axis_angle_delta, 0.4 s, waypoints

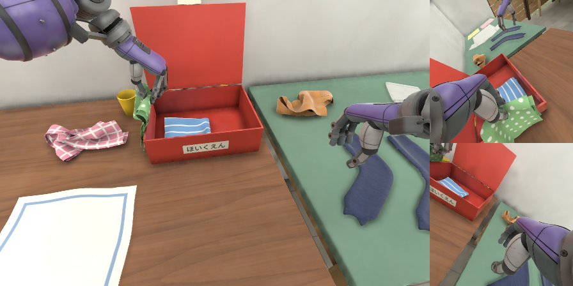R 488 -223 132, 0 0 -100, 98 18 0, 42, tips 15 18 124, 21 76 126, 4 75 125, -13 76 122. L 609 211 148, -4 17 -98, -25 95 17, 0, tips 14 -35 125, 22 -50 126, 4 -50 125, -13 -47 121. Base. Head 6 46. Camera 193 8 433, 69 7 -72, 10 -100 0

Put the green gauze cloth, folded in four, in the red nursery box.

right position: 0.0 0.0 0.0; rotation: 0.25 0.18 0.95 0.1; gripper: 4.2; thumb: 0.0 0.0 0.0; index: 0.0 0.0 0.0; middle: 0.0 0.1 0.0; ring: 0.0 0.0 0.0
left position: 2.6 -9.5 -6.7; rotation: 0.97 0.23 0.00 13.4; gripper: 0.0; thumb: 0.2 -1.8 -0.6; index: -0.1 0.8 -0.3; middle: 0.0 0.5 -0.2; ring: 0.0 0.0 0.0
base: 0.0 0.0 0.0
